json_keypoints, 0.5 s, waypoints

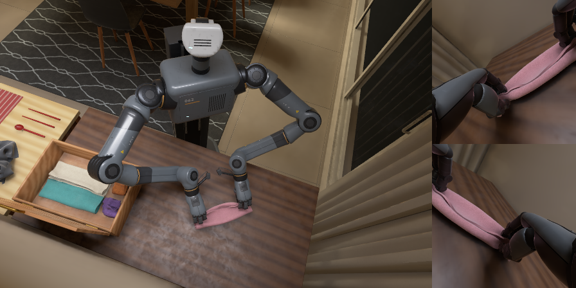R 478 -116 825, 23 0 -97, 97 0 23, 1, tips 18 42 120, 25 60 125, 6 60 124, -13 55 121. L 476 76 825, 22 0 -97, -97 1 -22, 4, tips 18 -41 121, 25 -62 125, 6 -61 124, -13 -57 121. Base. Camera 721 -223 2074, -41 21 -89, 31 95 8
{"right": {"points": [451.0, -115.9, 941.8, 468.0, -116.3, 822.5, 488.9, -116.3, 827.4], "thumb": [17.7, 42.3, 120.4], "index": [24.7, 60.3, 124.8], "middle": [5.6, 60.1, 124.3], "ring": [-13.3, 54.7, 120.9]}, "left": {"points": [449.3, 76.5, 941.5, 464.4, 76.3, 821.8, 488.0, 76.0, 827.2], "thumb": [18.4, -41.0, 120.9], "index": [24.9, -62.1, 124.8], "middle": [5.6, -61.3, 124.1], "ring": [-13.4, -56.8, 121.3]}, "base": [0.0, 0.0, 0.000]}

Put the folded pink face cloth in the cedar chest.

{"right": {"points": [459.0, -116.3, 968.3, 471.7, -116.6, 848.6, 491.3, -116.7, 852.3], "thumb": [20.7, 64.6, 109.7], "index": [22.7, 40.5, 116.9], "middle": [5.6, 50.5, 120.1], "ring": [-13.2, 53.6, 121.0]}, "left": {"points": [458.0, 77.9, 967.2, 470.0, 77.6, 847.4, 489.6, 77.4, 851.0], "thumb": [20.5, -63.6, 110.2], "index": [23.4, -43.7, 117.6], "middle": [5.6, -52.3, 120.5], "ring": [-13.4, -55.8, 121.3]}}
